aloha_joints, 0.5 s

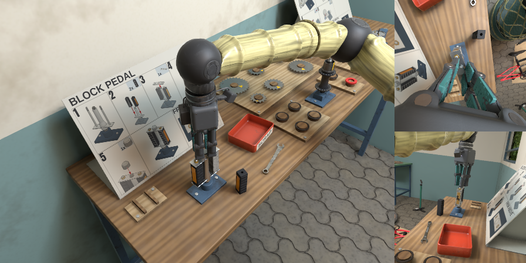R joints 107 44 91 101 105 100 -155, 727 -180 158, 0 0 -100, -55 84 0, 17. Torso joints 486. Camera 525 294 667, 31 -68 -66, -93 -37 -6
[1.876, 0.776, 1.586, 1.765, 1.829, 1.753, -2.708, 0.15, 0.486]

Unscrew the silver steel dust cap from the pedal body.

[1.898, 0.777, 1.556, 1.766, 1.841, 1.737, -2.427, 0.26, 0.486]
